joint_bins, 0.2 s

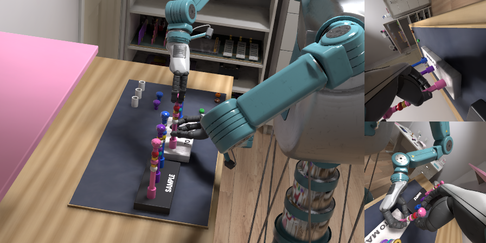R joints 92 21 -99 95 104 -47 -30, 420 34 199, 0 -1 -100, -11 99 -1, 32, tips 15 23 124, 21 70 125, 4 70 125. L joints 65 31 -124 114 -44 -61 36, 415 34 82, 93 0 -37, 0 100 0, 5, tips 13 -36 123, 20 -56 125, 3 -56 126. Torso joints 346. Base. Camera 305 1497 939, 6 -87 -49, -99 -12 10

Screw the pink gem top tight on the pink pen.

112 108 153 86 157 70 33 85 128 128 128 128 128 128 128 128 128 128 128 128 128 128 128 128 0 128 128 128 128 128 128 128 128 128 128 128 128 128
